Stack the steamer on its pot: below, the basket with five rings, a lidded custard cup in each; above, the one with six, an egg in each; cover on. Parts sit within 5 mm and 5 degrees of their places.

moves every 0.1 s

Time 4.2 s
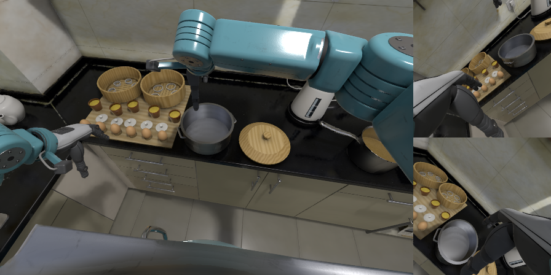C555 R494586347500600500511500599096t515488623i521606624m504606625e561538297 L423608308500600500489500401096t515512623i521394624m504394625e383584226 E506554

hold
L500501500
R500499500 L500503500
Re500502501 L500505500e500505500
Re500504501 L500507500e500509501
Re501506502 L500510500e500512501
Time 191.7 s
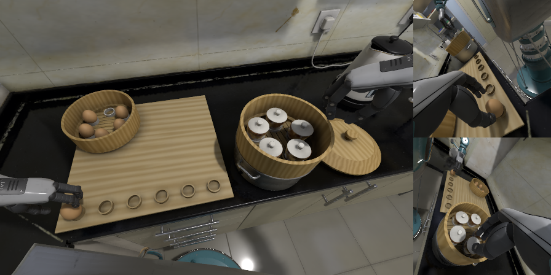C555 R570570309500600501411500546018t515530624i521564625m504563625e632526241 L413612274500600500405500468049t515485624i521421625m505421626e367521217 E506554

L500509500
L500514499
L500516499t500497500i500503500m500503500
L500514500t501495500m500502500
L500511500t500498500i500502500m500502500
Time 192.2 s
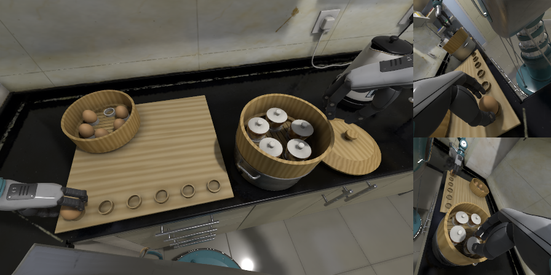C555 R570570309500600501411500546018t515530624i521564625m504563625e632526241 L413619274500600500405500468044t515482624i521424625m505424626e366524220 E506554

Lt500496500i500503500m500502500
L500502500t500501500i500501500m500501500
Lt500501500
Lt500496500i500505500m500506500
hold
Li500505500m500506500
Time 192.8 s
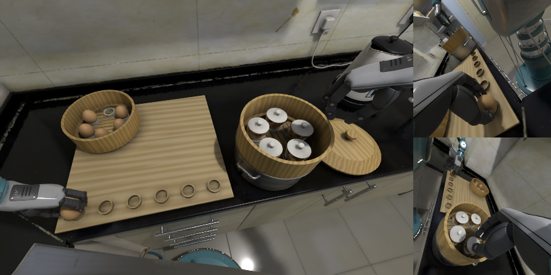C555 R570570309500600501411500546018t515530624i521564625m504563625e632526241 L413620274500600500405500468037t515480624i521428625m505429626e366524221 E506554

Lt500499500i500501500m500501500
Lt500493499i500504499m500502499
Lt501487497i499508498m500504498
Lt501483497i499510498m500505498
Lt501485497m500505498
Lt501484496i500511497m500506498
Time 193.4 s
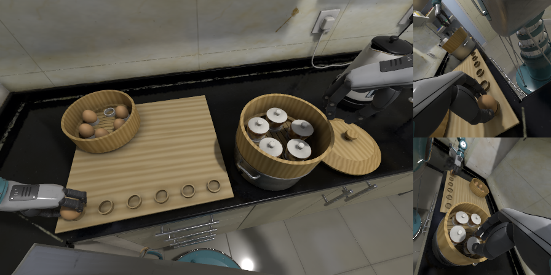C555 R570570309500600501411500546018t515530624i521564625m504563625e632526241 L413620274500600500405500468034t515478624i521429625m504430625e366524221 E506554

hold
hold
hold
hold
L500496500
L500491500
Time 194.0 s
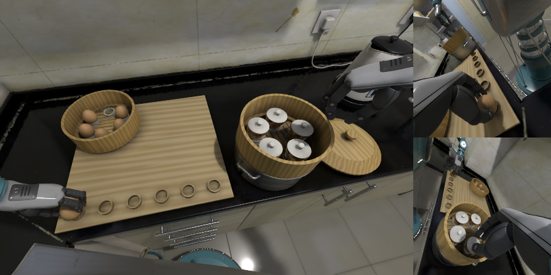C555 R570570309500600501411500546018t515530624i521564625m504563625e632526241 L413619274500600500405500468033t515478624i522430625m504430625e366524221 E506554

L500483501
L500478503500499500500
L500480509500493499500
L499485515500486499500
L499489521500482500500
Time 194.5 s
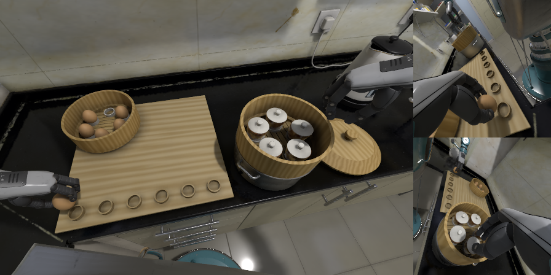C555 R570570309500600501411500546018t515530624i521564625m504563625e632526241 L412610278500600500410500456033t515478624i522430625m504430625e368521217 E506554

L499490523500482500500
L499491523500482500500
L498491523500481500500
L499491523500481500500
L499491524500481500500e500494511
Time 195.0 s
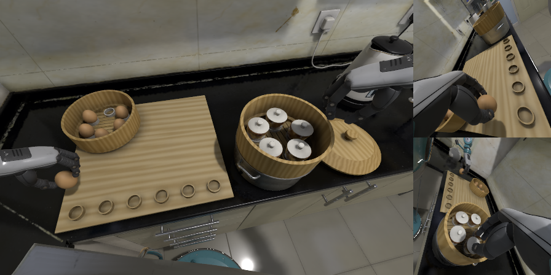C555 R570570309500600501411500546018t515530624i521564625m504563625e632526241 L412605290500600499430499429033t515478624i522430625m504430625e368517221 E506554

L499491524500481500500e499497510
L499491523501481500500
L500491523501481499500
L500491523500481499500
L498491524500481500500
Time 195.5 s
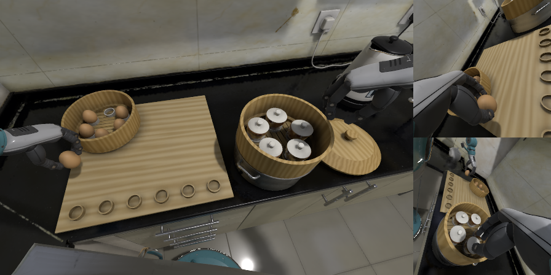C555 R570570310500600501411500546018t515530624i521564625m504563625e632526241 L411601301500600500454500411033t515478624i522430625m504430625e367519226 E506554

L498492524500481500500
L499493524500481500500
L499493524500480500500
L499494524501481500500
L498495524501481500500
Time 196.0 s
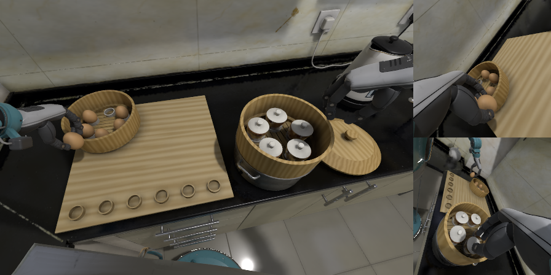C555 R570570310500600501411500546018t515530624i521564625m504563625e632526241 L411597314500600500486500401033t515478624i522430625m504430625e365527234 E506554

L499495524500481500500
L499496523500481500500
L499497523500481500500
L499497523500482500500
L499498523500482500500
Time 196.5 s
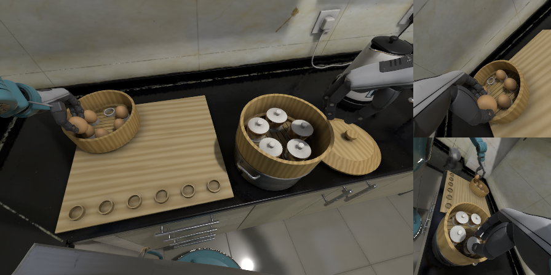C555 R570570310500600501411500546018t515530624i521564625m504563625e632526241 L410596326500600500520500402033t515478624i522430625m504430625e366537247 E506554

L499499523500481500500
L499500523500481501500
L499500523500482501500
L499500523500482500500
L499500523500481500500
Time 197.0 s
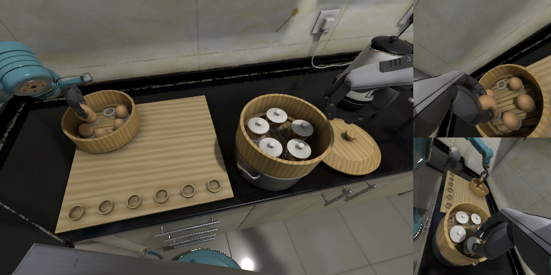C555 R570570310500600501411500546018t515530624i521564625m504563625e632526241 L409595338500600500551499414033t515478624i522430625m504430625e372547262 E506554

L499501523500481500500
L499502523501482501500
L499502523500482501500e520507528
L499502523500482500500
L499501524500481500500
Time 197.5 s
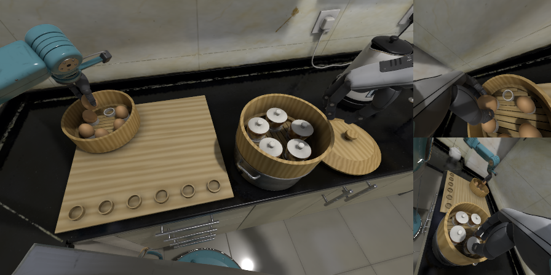C555 R570570309500600501411500546018t515530624i521564625m504563625e632526241 L408596352501600499579499439033t515478624i522430625m504430625e382552277 E506554

L499502523500481500500
L499503522501482501500
L499504521501482501500
L499506518500482500500
L500509515500484500500
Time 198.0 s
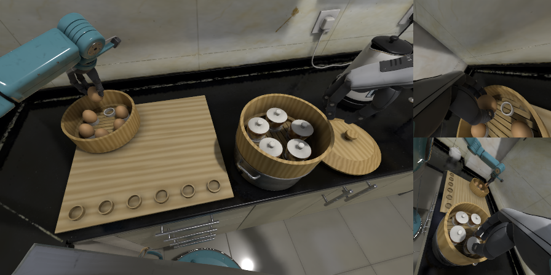C555 R570570309500600501411500546018t515530624i521564625m504563625e632526241 L408598362501600500595499468033t515478624i522430625m504430625e395555289 E506554

L500517512500490500500
L500523509
L500527506
L500527502
L500521500
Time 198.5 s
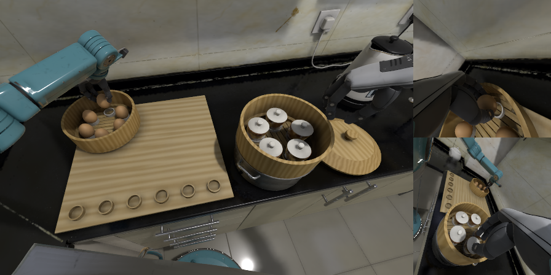C555 R570570309500600501411500546018t515530624i521564625m504563625e632526241 L408611366500600499596499473033t515478624i522430625m504430625e402560292 E506554

L499513500
L499506500
L500502500
hold
hold
L500502499501500501500
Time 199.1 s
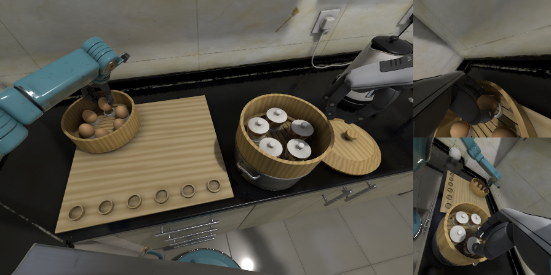C555 R570570309500600501411500546018t515530624i521564625m504563625e632526241 L408613366500600500596500473033t515478624i522430625m504430625e403561292 E506554

L500505499
L500507499
L500507499500499500500
L500507499500493500500
L500507500500487500500
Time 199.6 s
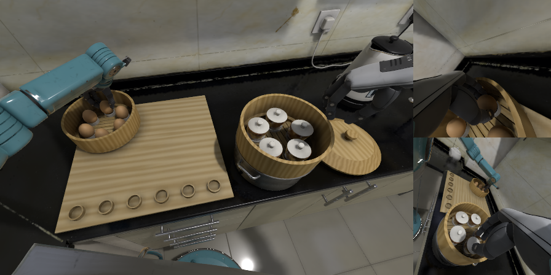C555 R570570309500600501411500546018t515530624i521564625m504563625e632526241 L408617365499600501598501480033t515478624i522430625m504430625e404563292 E506554

L501505500500483500500
L500504500500484500500t500488498i499508499m501504499
L500502500500490500500t500496500i500503500m500502500
L501502501t500501500i500499500m500499500
Lt501501500
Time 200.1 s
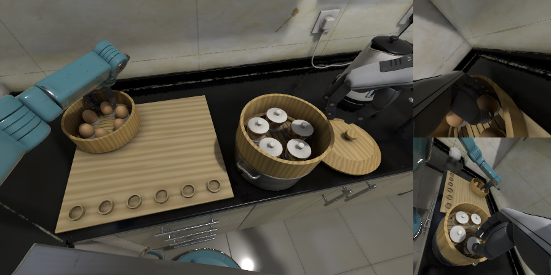C555 R570570310500600501411500546018t515530624i521564625m504563625e632526241 L407618365499600500600501498036t514479624i522428625m504428626e411563295 E506554

Lt501502500i500499500m500498500
L500501500500500500500t501503500i500498500m500498500
Lt500505500i500495500m500494500
Lt500504500i499494500m500494500
Li499496500
Li500499500m500499500
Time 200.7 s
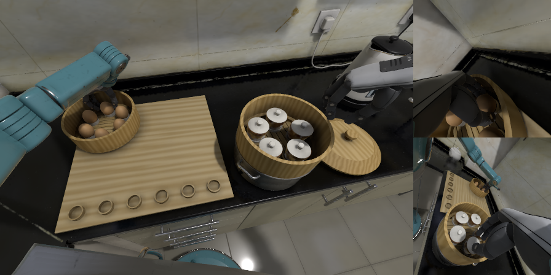C555 R570570309500600501411500546018t515530624i521564625m504563625e632526241 L408618365499600500600501498048t515484624i521422625m504421626e411563295 E506554

Lm500501500
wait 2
L500493500
L500485500e495491501
L500473500
L500465500
